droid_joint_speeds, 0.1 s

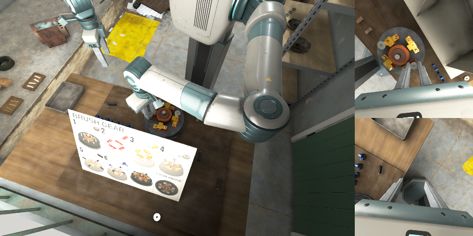R joints 101 59 -101 135 -87 85 -55, 435 -272 153, 0 0 -100, -76 -65 0, 72. L joints 91 26 -96 113 -92 85 -11, 525 67 112, 0 0 -100, 99 -13 0, 24. Torso joints 725. Base. Camera 729 333 746, -37 -23 -90, -58 81 3

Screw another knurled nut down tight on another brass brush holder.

[0.00, 0.00, 0.00, 0.00, 0.00, 0.00, 0.00, 0.44, 0.00, 0.01, 0.00, 0.02, 0.00, 0.00, -2.08, 1.00, 0.001, 0.000, 0.000, 0.00]
